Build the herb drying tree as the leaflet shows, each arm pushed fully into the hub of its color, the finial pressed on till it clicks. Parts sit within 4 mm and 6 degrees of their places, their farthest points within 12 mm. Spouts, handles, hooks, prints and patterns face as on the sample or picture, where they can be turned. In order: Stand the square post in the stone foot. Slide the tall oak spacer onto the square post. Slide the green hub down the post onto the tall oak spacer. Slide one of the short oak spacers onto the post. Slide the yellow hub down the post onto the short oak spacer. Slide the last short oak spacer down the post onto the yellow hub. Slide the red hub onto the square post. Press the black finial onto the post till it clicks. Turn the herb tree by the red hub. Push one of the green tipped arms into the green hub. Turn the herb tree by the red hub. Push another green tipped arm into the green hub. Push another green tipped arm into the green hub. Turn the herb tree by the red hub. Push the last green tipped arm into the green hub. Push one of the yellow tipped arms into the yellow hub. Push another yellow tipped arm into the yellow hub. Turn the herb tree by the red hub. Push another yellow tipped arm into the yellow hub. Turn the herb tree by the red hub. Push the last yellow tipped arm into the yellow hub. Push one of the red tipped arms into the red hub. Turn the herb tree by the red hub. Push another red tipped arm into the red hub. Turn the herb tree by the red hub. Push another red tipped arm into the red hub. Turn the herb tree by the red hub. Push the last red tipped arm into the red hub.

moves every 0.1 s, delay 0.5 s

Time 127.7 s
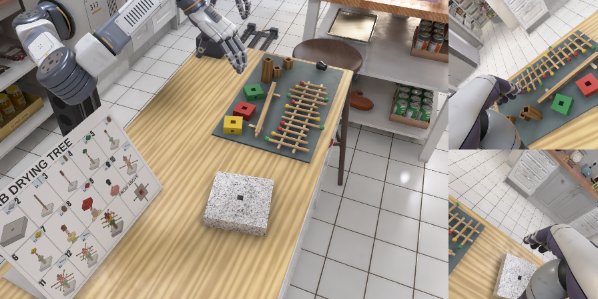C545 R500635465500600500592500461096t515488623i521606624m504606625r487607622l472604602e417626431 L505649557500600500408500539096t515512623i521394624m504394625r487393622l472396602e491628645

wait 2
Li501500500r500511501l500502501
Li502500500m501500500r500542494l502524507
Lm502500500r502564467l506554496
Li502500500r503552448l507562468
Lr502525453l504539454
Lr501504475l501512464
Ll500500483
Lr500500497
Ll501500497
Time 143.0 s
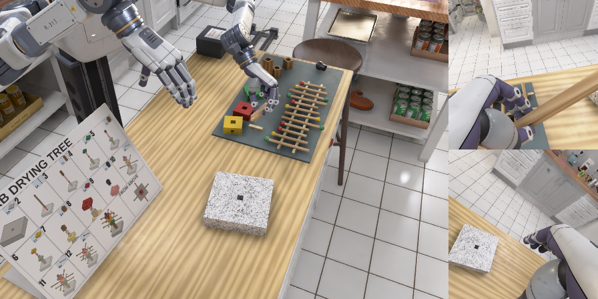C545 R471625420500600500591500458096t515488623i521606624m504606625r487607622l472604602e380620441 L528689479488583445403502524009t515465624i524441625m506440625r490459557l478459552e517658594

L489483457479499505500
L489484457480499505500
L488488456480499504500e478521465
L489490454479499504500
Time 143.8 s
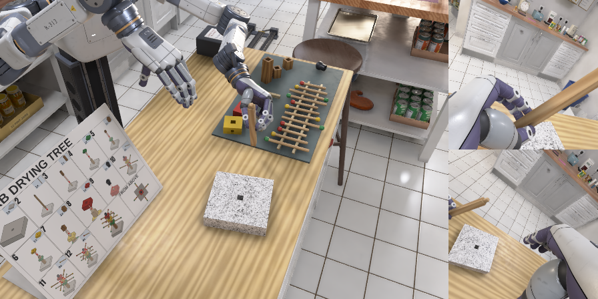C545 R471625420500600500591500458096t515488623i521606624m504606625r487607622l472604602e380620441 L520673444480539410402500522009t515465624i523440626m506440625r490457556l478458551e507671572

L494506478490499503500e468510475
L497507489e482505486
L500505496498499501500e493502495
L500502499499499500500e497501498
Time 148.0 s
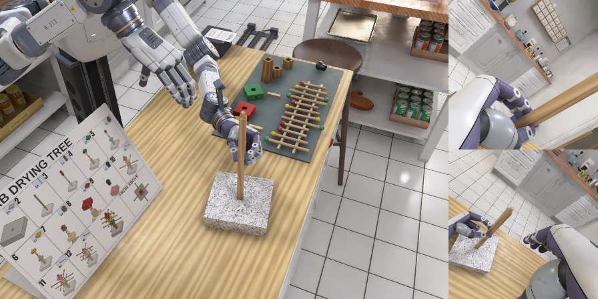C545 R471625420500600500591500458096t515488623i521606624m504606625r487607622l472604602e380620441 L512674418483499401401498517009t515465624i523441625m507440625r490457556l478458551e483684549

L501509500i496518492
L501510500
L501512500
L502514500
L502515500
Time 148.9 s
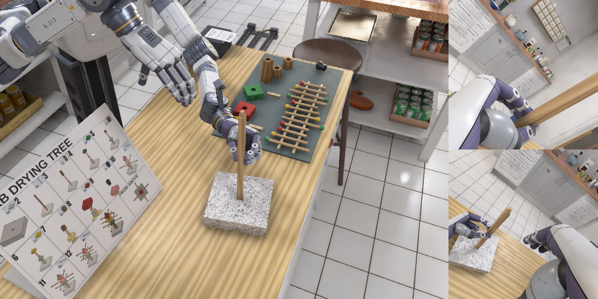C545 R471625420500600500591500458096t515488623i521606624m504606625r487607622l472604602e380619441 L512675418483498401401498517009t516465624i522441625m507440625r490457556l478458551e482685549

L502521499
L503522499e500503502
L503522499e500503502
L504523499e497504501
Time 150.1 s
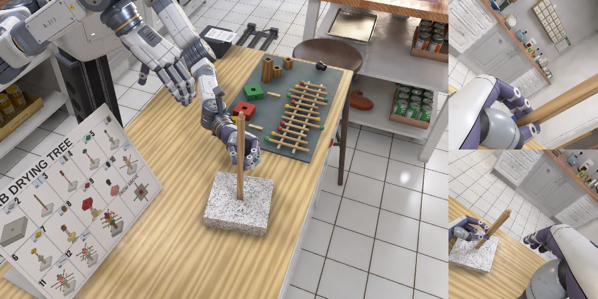C545 R471625420500600500591500458096t515488623i521606624m504606625r487607622l472604602e380620441 L512681418484497401401498516009t523465624i524441625m507440625r490457556l478458551e479687549

L504524499e493506500
hold
hold
hold
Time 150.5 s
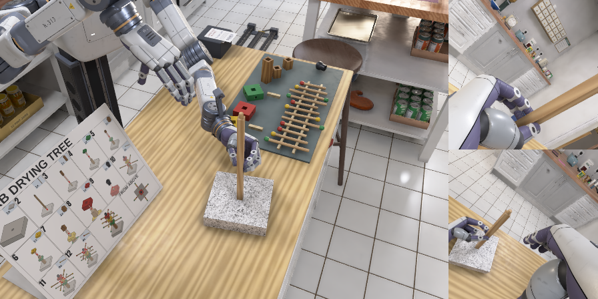C545 R471624421500600500591500458096t515488623i521606624m504606625r487607622l472604602e380619441 L512682419483497401401499517009t524465624i524441625m507440625r490457556l478458551e477688548

R506503496t500509501i500491501m500490500r500491500l500493504
R510504496500500500500t500512501i500488501m500488500r500488500l500491505
R515505496500500499500t500512501i500486501m500488500r500488500l501491504
R518506496t500512500i500489500m500488500r500488500l501490504
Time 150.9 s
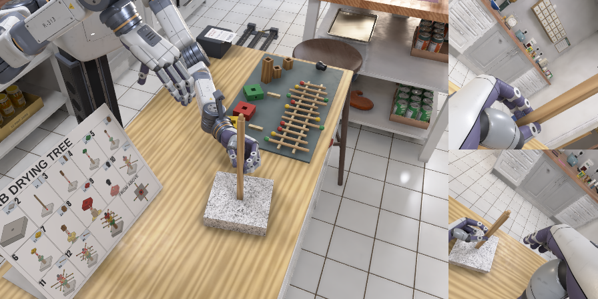C545 R471624421500600500591500458096t515488623i521606624m504606625r487607622l472604602e380619441 L512683418484497401401499516009t524465624i524441625m507440625r490457556l478458551e476689548

R523507495500501499500t500513500i500488500m500488500r500488500l500492503
R527507495499501498500t500512500i500489500m500488500r500488500l500485502
R532508495t500512500i500489500m500488500r500488500l500487501
R534509495499500497500t500511500i500488500m500488500r500488500l500490499
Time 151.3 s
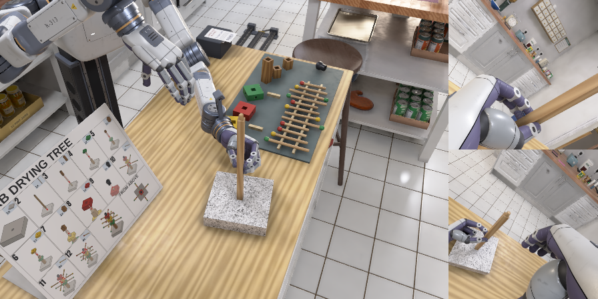C545 R473625420501600500591499458080t515499624i521594625m504595625r488596622l472596607e382619441 L512683418484497401401499516009t524465624i524441625m507440625r490457556l478458551e476689548

R537510495499501497500t500510500i500488500m500488500r500488500l500491499
R537510495498501497500t500509500i500489500m500488500r500488500l500490500
R537509495498501497500t500509500i500494500m500495500r500495500l500495500
R536510495t500503500i500496500m500496500r500496500l500495500
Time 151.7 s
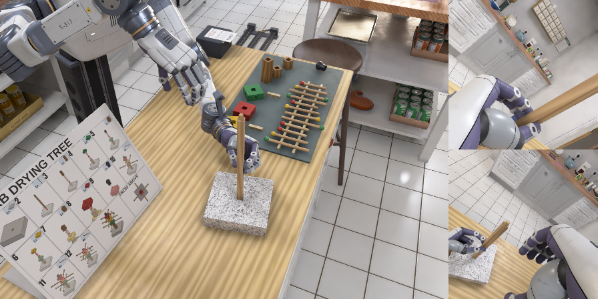C545 R482626420503600499590497457052t515513624i521580626m504581625r488581622l473580610e389619444 L512683418484497401401499516009t524465624i524441625m507440625r490457556l478458551e476689548

R532510495499501498500t500504500m500498500l500498500
R529510496499501498500t500502499i500497499
R525510496499501497500t500507498i500496499m500497499
R521512495t500501500i500501500m500499500 L502519499
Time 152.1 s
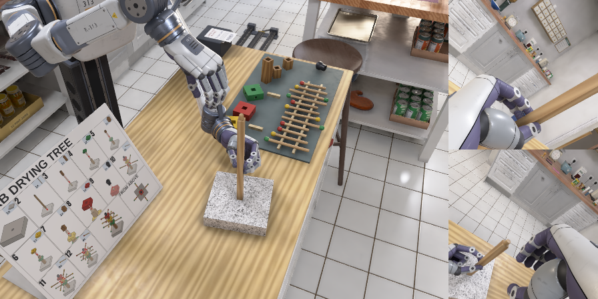C545 R496629419507600497590492456027t515525625i521566626m504567625r488567622l472569609e400619449 L512683418484497401401499516009t524465624i524441625m507440625r490457556l478458551e476689548

R514513495499500499500
R510513496i500502500m500501500
R506513496
R505512496
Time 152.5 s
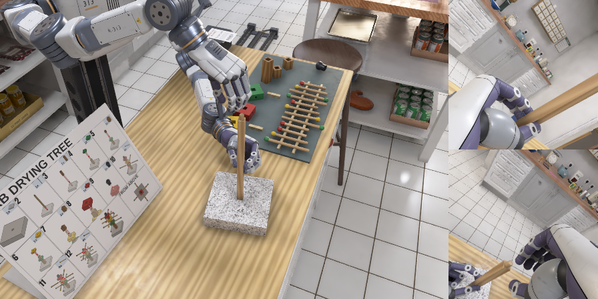C545 R507632419510599495589489456020t515529624i521563625m504565625r488566622l472568609e410619456 L512683418484497401401499516009t524465624i524441625m507440625r490457556l478458551e476689548

R503512496
R503511497
R502510497
R503508497
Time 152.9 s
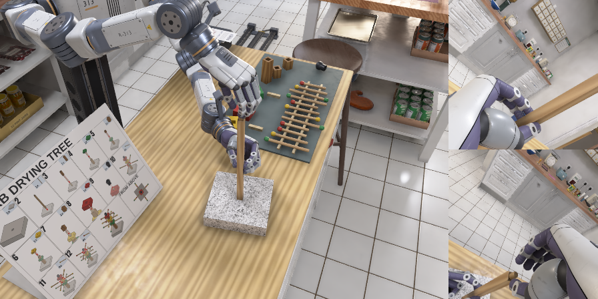C545 R510636418511599494589488456021t515529624i521565625m504565625r488566622l472568609e412620458 L512683418484497401401499516009t524465624i524441625m507440625r490457556l478458551e476689548

R503507496
R503507496
hold
R502504497
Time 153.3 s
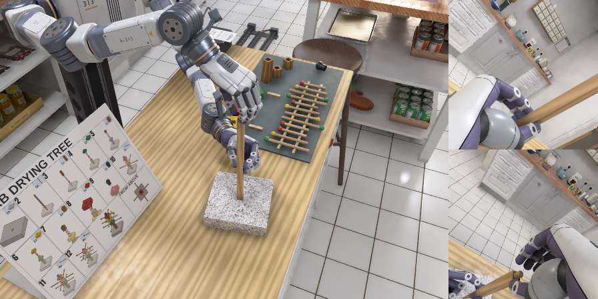C545 R511639418511599494589487456021t515529624i521564625m504565625r488566622l472568609e412622457 L512683418484497401401499516009t524465624i524441625m507440625r490457556l478458551e476689548

hold
hold
hold
hold
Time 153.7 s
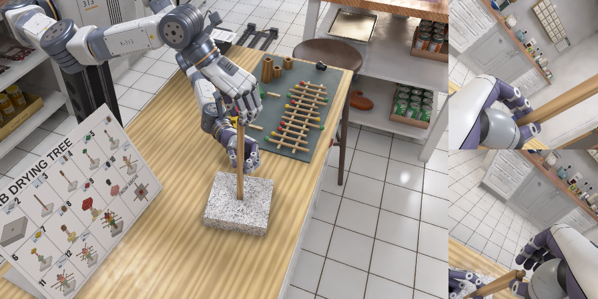C545 R511640418511599494589488456021t515529624i521564625m504565625r488566622l472568609e411623456 L512683418484497401401499516009t524465624i524441625m507440625r490457556l478458551e476689548

hold
R504504495
R504505494
R505506494
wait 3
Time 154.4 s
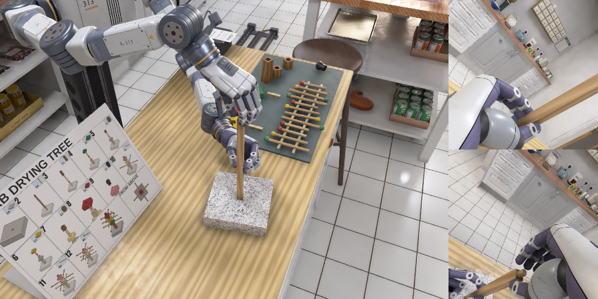C545 R511640418511599494589488456021t515529624i521564625m504565625r488566622l472568609e411623456 L512683418484497401401499516009t524465624i524441625m507440625r490457556l478458551e476689548

L502503497500500500500
hold
hold
L501505499501500501500
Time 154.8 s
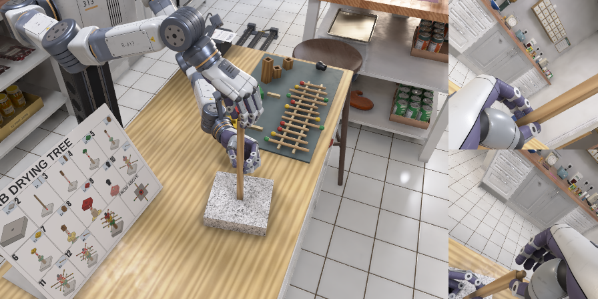C545 R511641417511599494589488456021t515529624i521564625m504565625r488566622l472568609e412623457 L512683418484497401401499516009t524465624i524441625m507440625r490457556l478458551e476689548

hold
hold
L500500499500500500500
hold
hold
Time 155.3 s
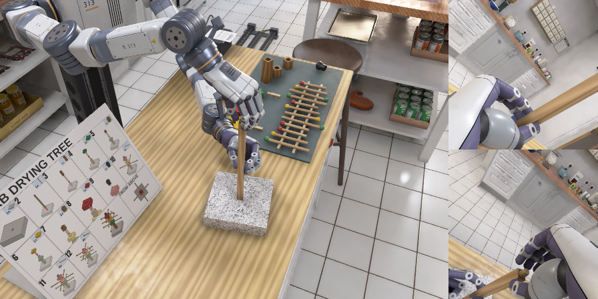C545 R512642416511599494589488456021t515529624i521564625m504565625r488566622l472568609e412623457 L512683418484496401401499517009t523465624i523441625m507440625r490457556l478458551e475689547

L500501500
L500500500t498467484
hold
hold
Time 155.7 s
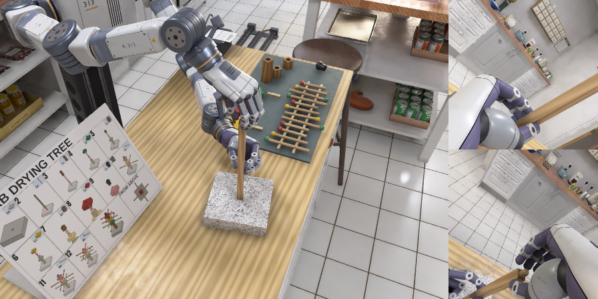C545 R512642417511599494589488456021t515529624i521564625m504565625r488566622l472568609e412623457 L512683418484496401401499516009t522465624i523441625m507440625r490457556l478458551e475689547

hold
Rt500505500i500496500m500496500r500495500l500495500 Lt498476490i498512495m499511495
R501501499 Lt499493498i500504499m500503499
R502501499t500505500m500495500r500494500l500495500 Lt500501500i500499500m500499500
R504501499t500500499i500496500m500501500r500494500l500494500 Lt500503500i500497500m500497500
R504502499501501500500t500500499i500496500m500501500r500494500 Lt499506500i500495500m500495500
R503504498r500494500l500494500 Lt495511500i500490500m500489500r500501502l500500503
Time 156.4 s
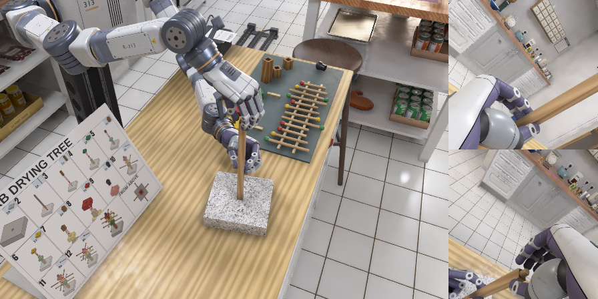C545 R512642417511599494589488456020t515529624i521564625m504564625r488565622l472567609e412623457 L512683418484497401401499516009t523465624i523441625m507440625r490457556l478458551e475689548

R503505498i500496500r500494500l500494500 Lt494509500i500490499r500502506l501502505
R502506498t500499500i500496500 Lt494505500i500495500m500496500r500502504l501503505
R502506498t501507498i500497499m500498499r500501500l501501500 Lr500502506l501502505
R502506497t502516495i500494497m500496498 Lt498500500i500502500r500501505l500500503
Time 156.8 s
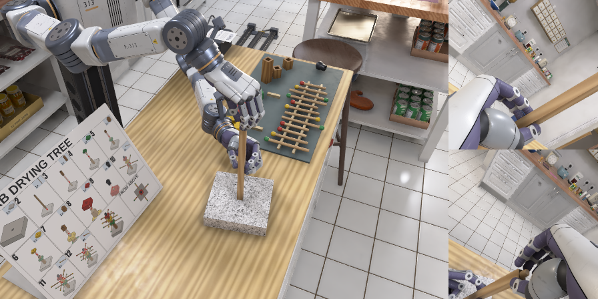C545 R513642416511599495589488455015t515531624i521559625m504562625r488557622l472559609e414623459 L512683418484496401401499516016t523468624i523437626m507437625r490457556l478458551e475689547

R502506497t502517495 Ll500500502
R502506498i499495498m500495499 Ll500500502
R502506499t500506499 Lr500500501
R501506499i499496499r500499500l500499500 Lr500500501l501500501
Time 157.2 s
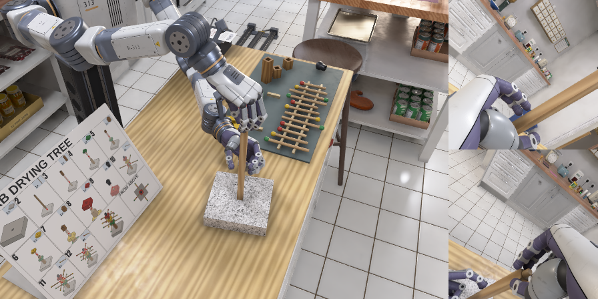C545 R514644416511599495588488455014t515530624i521555625m504562625r487552622l472554609e415623460 L512682418484496401401499517032t516477624i523429626m507429625r490459561l478461556e475689547

R501506499t500505499i500495499m500498500r500498500l500498500
R500506499t501506498i500494498m500498500l500497500
R500506499i500493498m500498500r500498500
R500506499t499497503i500498501m500498501r500498500l500498500
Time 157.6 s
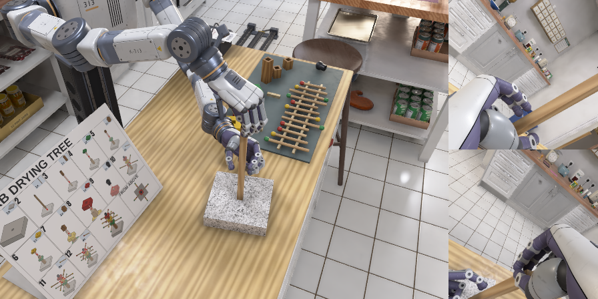C545 R515646415511599495588488455000t516542621i521553624m504558624r487555622l473557609e416624461 L512683418484496401401499517031t515477624i523430625m507430625r490460565l478461559e475689547

R500506500m500498501
R500507500t499498502m500497501
R500506500t500503501m500496501
R500506499t500506498i500496498m500499499r500497500l500497500
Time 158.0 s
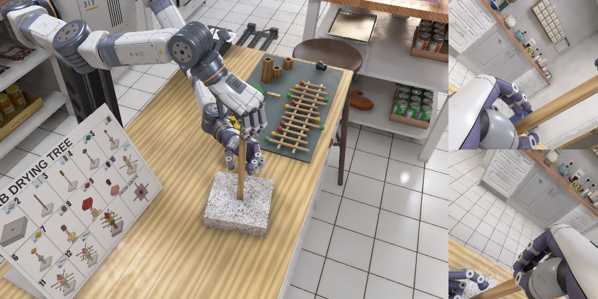C545 R515648415511599495588488455000t516543621i521553624m504556624r487553622l473554610e416625461 L512683418484496401401499517031t515477624i523430625m507430625r490460566l479461560e475689547

R499506499t501514495i499491497m500498498
R499507500t501515493i499491496
R500507500t501514494i499490496m500497498r500498499l500498500
R500507500t502516493i499488495m500496498
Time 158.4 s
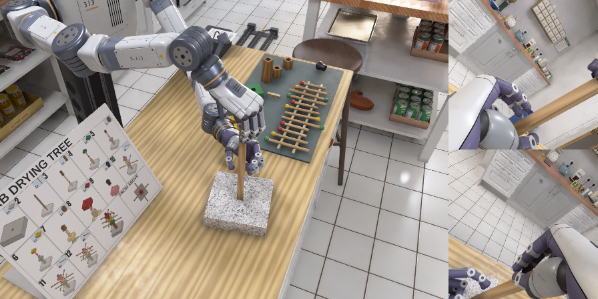C545 R515651415511599495588488455000t515540624i521552626m504553626r487551622l473553610e416627459 L512683418484496401401499517031t515477624i523430625m507430625r490460566l479461560e475689548

R500507499t503519491i499486494m501495498
Rt503522490i499484493m501495498
Rt504524488i499482492m501495498
Rt504526486i498480491m500494497
